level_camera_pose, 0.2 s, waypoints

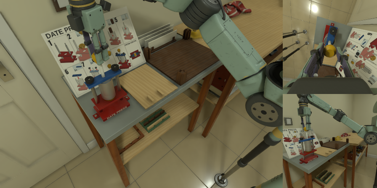R -153 299 447, 0 100 0, -80 0 60, 35. Base. Camera 575, -3 74 67, 100 4 0
R462575362500600500420500560035 B500500500

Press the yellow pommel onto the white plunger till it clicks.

R462577362500600500420500560000
